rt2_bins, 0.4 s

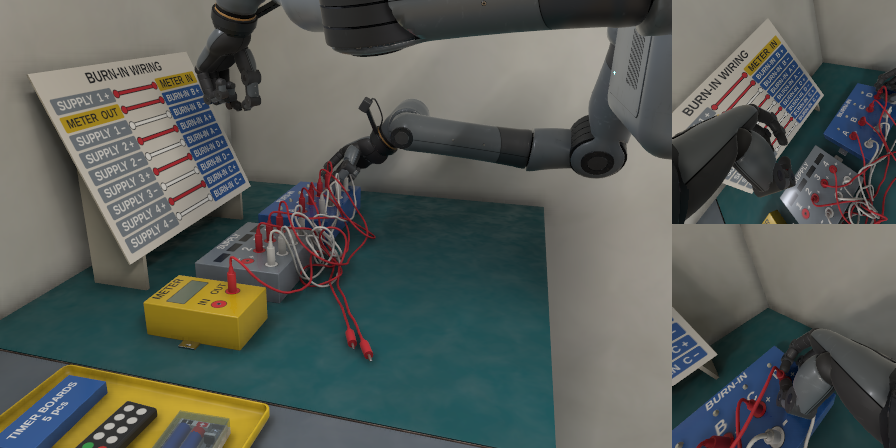R 613 -406 64, 54 49 -68, 51 -84 -19, 0, tips 15 35 108, 25 56 109, 6 45 64, -14 43 57. L 662 -106 262, -21 -3 -98, -89 42 18, 7, tips 17 -30 108, 25 -63 109, 6 -44 75, -13 -40 66. Base. Camera 252 762 424, 26 -90 -35, -96 -28 0

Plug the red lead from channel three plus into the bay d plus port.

0 128 127 133 103 142 127 253 123 111 138 129 142 137 128 128 128 128 128 128 128 128 128 128 128 128 235 128 128 128 128 128 128 128 128 128 128 128 128 128 128 128
